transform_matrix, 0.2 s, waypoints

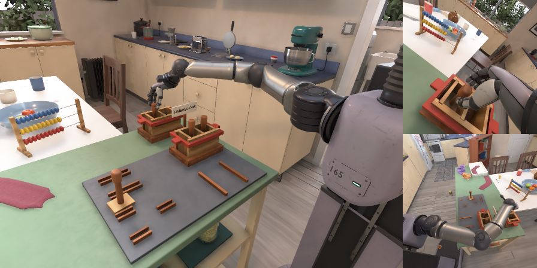R 323 -702 145, 29 6 -95, 25 -97 1, 40, tips 13 13 105, 18 66 106, 3 66 105, -11 66 102. Base. Camera 601 182 514, -44 -76 -48, -88 48 5
matrix: 0.924 0.247 0.293 0.323 0.240 -0.969 0.061 -0.702 0.299 0.014 -0.954 0.145; gripper: 0.040; thumb: 0.013 0.013 0.105; index: 0.018 0.066 0.106; middle: 0.003 0.066 0.105; ring: -0.011 0.066 0.102
base: 0.000 0.000 0.000

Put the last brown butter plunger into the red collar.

matrix: 0.917 0.272 0.292 0.334 0.264 -0.962 0.070 -0.685 0.300 0.013 -0.954 0.177; gripper: 0.046; thumb: 0.013 0.010 0.105; index: 0.018 0.068 0.106; middle: 0.003 0.069 0.106; ring: -0.011 0.069 0.102
